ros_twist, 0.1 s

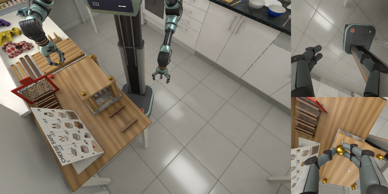R 310 -333 1102, -2 0 -100, -97 25 2, 13, tips 0 -15 145, 12 15 146, -12 15 146. L 115 289 829, 0 0 -100, 1 -100 0, 90, tips 0 54 145, 12 -53 147, -12 -53 147. Base. Camera 816 324 1734, -50 -12 -86, -20 98 -2

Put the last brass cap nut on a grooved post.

right_twist: {linear: {x: -0.032, y: 0.054, z: -0.125}, angular: {x: 0.00, y: -0.08, z: 0.21}}
right_gripper: {position: 0.000}
right_thumb: {thumb_x: 0.000, thumb_y: 0.000, thumb_z: 0.000}
right_index: {index_x: 0.000, index_y: 0.000, index_z: 0.000}
right_middle: {middle_x: 0.000, middle_y: 0.000, middle_z: 0.000}
left_twist: {linear: {x: 0.000, y: 0.000, z: 0.000}, angular: {x: 0.00, y: 0.00, z: 0.00}}
left_gripper: {position: 0.090}
left_thumb: {thumb_x: 0.000, thumb_y: 0.000, thumb_z: 0.000}
left_index: {index_x: 0.000, index_y: 0.000, index_z: 0.000}
left_middle: {middle_x: 0.000, middle_y: 0.000, middle_z: 0.000}
cmd_vel: {linear: {x: 0.000, y: 0.000}, angular: {z: 0.00}}
